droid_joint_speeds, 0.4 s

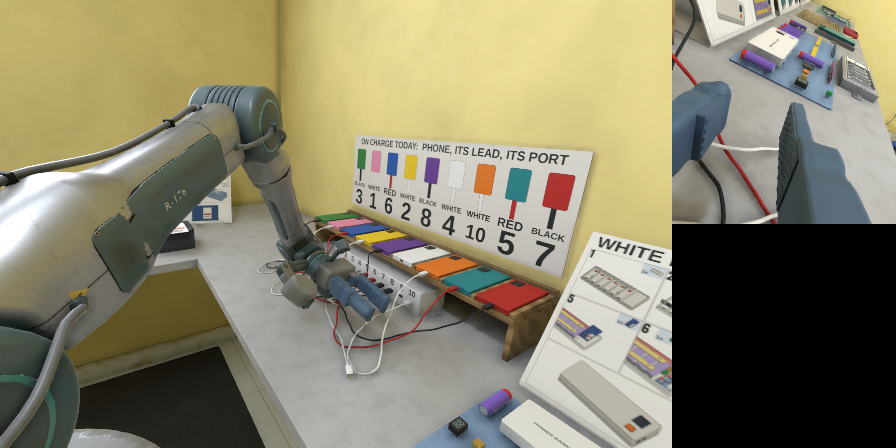R joints -65 62 81 -53 98 -36, 417 373 87, 49 -84 -25, -85 -52 10, 39. Torso joints 143. Base. Camera 225 -164 426, 21 94 -28, 98 -21 4

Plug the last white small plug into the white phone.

[0.12, 0.11, -0.25, 0.53, 0.29, 0.15, 0.56, 0.000, 0.000, 0.000, 0.000]
